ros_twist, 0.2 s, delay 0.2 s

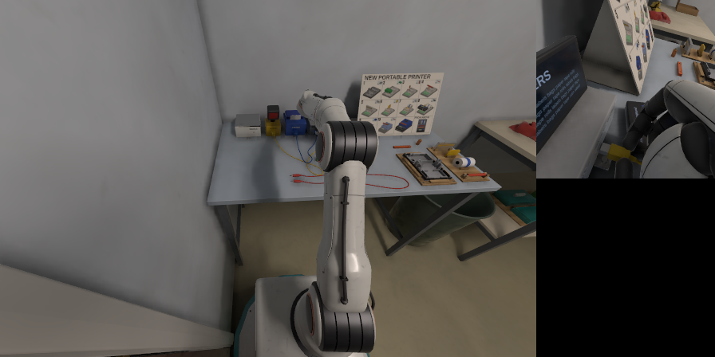R 820 -197 21, 38 -6 -92, -4 -100 5, 2, tips 24 50 154, 26 81 156, 9 64 90, -14 61 80, -31 59 72. Base. Camera 22 152 562, 68 -4 -73, -5 -100 0

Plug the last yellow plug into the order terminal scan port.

twist: {linear: {x: 0.020, y: 0.004, z: 0.001}, angular: {x: 0.03, y: 0.00, z: 0.00}}
gripper: {position: 0.000}
thumb: {thumb_x: 0.000, thumb_y: 0.000, thumb_z: 0.000}
index: {index_x: 0.000, index_y: 0.000, index_z: 0.000}
middle: {middle_x: 0.000, middle_y: 0.000, middle_z: 0.000}
ring: {ring_x: 0.000, ring_y: 0.000, ring_z: 0.000}
little: {little_x: 0.000, little_y: 0.000, little_z: 0.000}
cmd_vel: {linear: {x: 0.000, y: 0.000}, angular: {z: 0.00}}
